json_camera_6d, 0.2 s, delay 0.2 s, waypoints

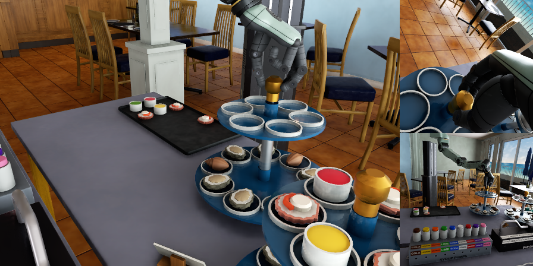R 165 -115 752, -1 91 42, 96 14 -26, 32, tips 20 29 148, 31 80 150, 8 80 150, -14 52 68. Base. Camera 517, 1 -90 -43
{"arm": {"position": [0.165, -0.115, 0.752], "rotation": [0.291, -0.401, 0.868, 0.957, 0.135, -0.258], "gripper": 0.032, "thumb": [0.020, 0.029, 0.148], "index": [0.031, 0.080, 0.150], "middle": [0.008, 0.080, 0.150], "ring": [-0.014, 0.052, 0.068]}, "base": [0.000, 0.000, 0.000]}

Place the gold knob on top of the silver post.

{"arm": {"position": [0.164, -0.115, 0.753], "rotation": [0.541, -0.350, 0.765, 0.841, 0.240, -0.485], "gripper": 0.016, "thumb": [0.024, 0.067, 0.135], "index": [0.028, 0.061, 0.144], "middle": [0.007, 0.060, 0.141], "ring": [-0.014, 0.051, 0.068]}, "base": [0.000, 0.000, 0.000]}
